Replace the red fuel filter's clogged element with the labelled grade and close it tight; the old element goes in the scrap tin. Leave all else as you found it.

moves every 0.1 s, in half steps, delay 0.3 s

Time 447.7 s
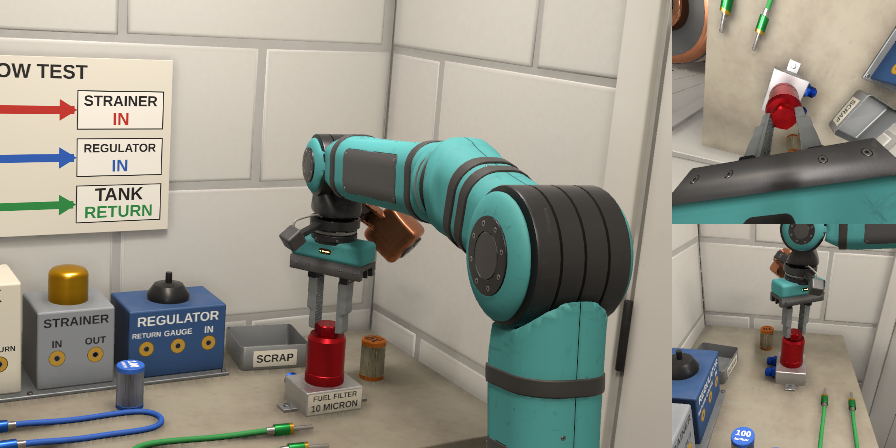C513 R506617597500600500404500529031

R501500496500370500500
R501500496500370500500
R501500496500370500500
R501500496500370500500
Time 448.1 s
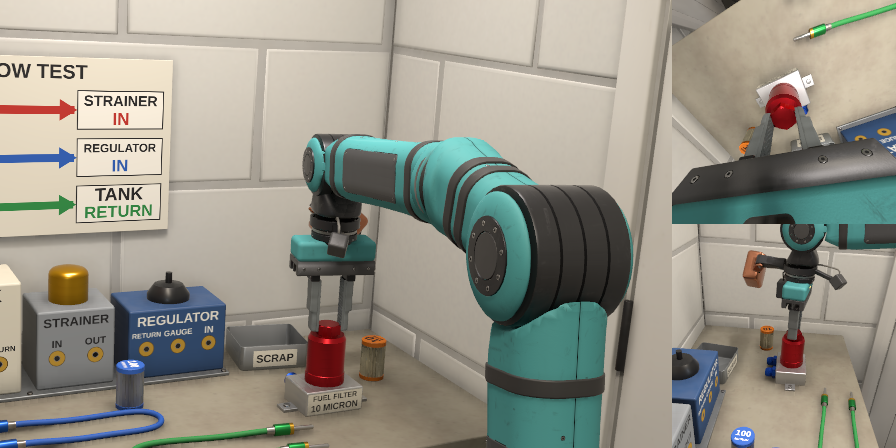C513 R506617597500600500412500453031

R501500496500372500500
R501500496500372500500
R501500496500370500500
R501500496500370500500
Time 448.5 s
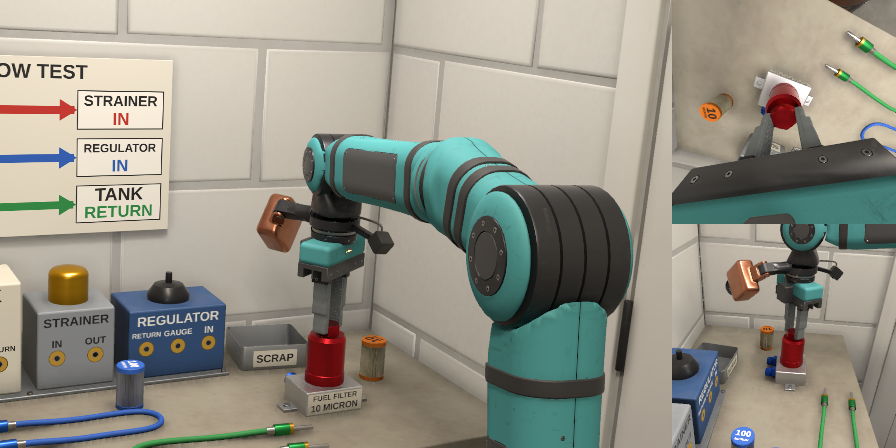C513 R505617597500600500471500404031

R501500496500370500500
R501500496500370500500
R502500497500370500500
R501500498500370500500
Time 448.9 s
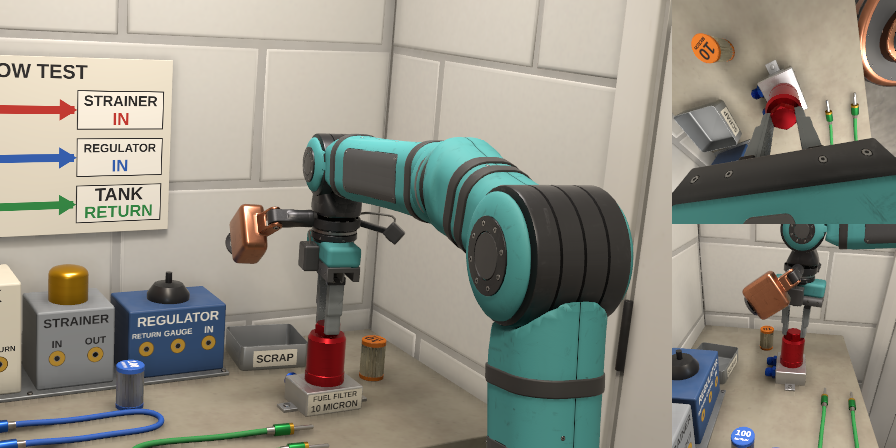C513 R505617597500600500547500412031

R501500498500370500500
R500500497500378500500
R500500497500414500500
R500500497500456500500
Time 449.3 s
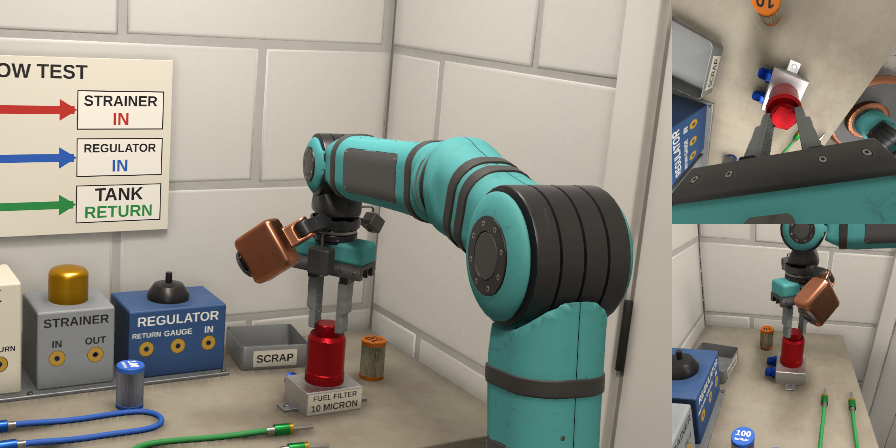C513 R506617597500600500596500472031

hold
hold
hold
R500500497500504500515
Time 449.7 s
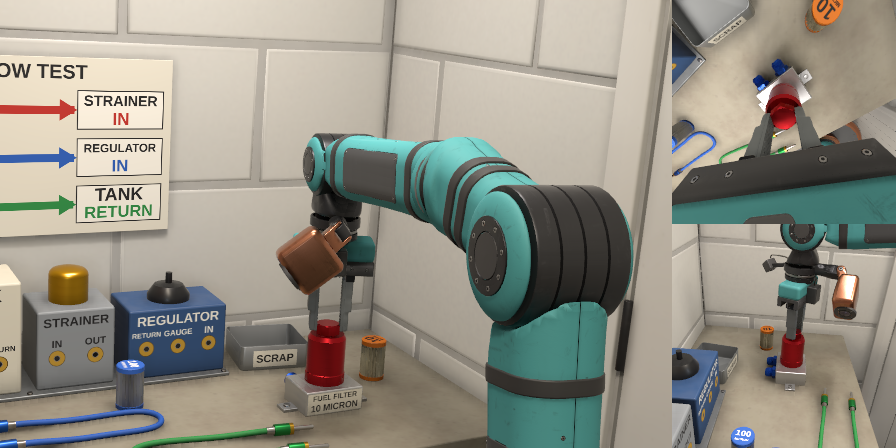C513 R506617597500600500600500510031

R500500497500512500500
R500500497500528500500
R501498498500550500500
R501498498500582500500
R501498498500610500500
